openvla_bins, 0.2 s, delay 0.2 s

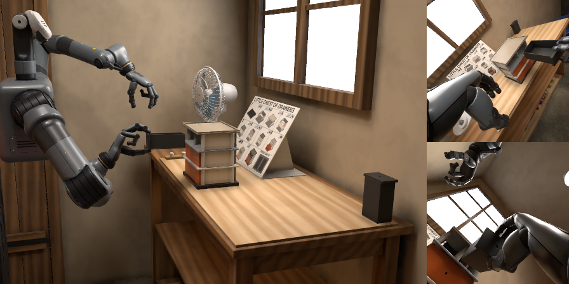R -231 -6 1599, 98 -4 19, -3 -100 -9, 48, tips 17 13 123, 26 77 125, 6 77 124, -14 42 57. L -281 -148 1824, -1 98 21, -100 -3 9, 50, tips 17 -13 123, 27 -80 124, 6 -80 124, -13 -40 67. Base. Camera 1262, 1 -98 -21

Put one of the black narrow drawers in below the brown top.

133 125 142 133 123 130 87 128 128 128 128 128 128 128 128 128 128 128 128 128 128 128 128 128 128 134 128 128 128 128 128 128 128 128 128 128 128 128 128 128 128
